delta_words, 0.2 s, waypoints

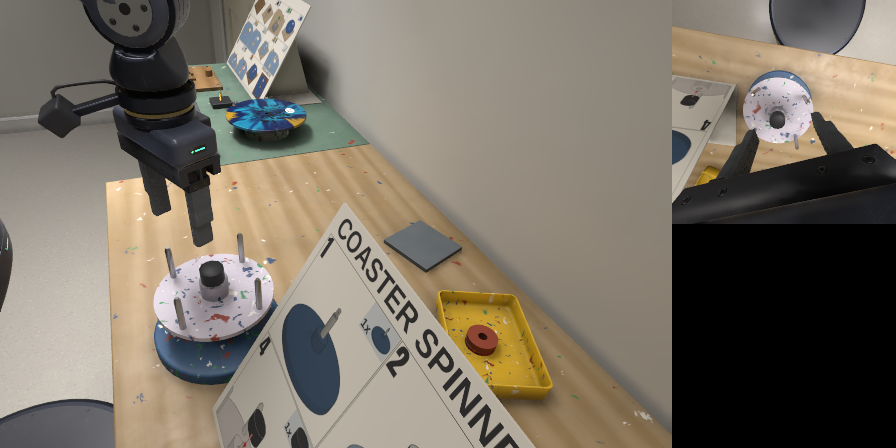R -158 301 402, 0 100 0, -76 0 65, 71. Base. Camera 496, 4 60 80, 100 -6 0

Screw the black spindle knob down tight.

R left 44 up 19 near 2 open 9 B500500500
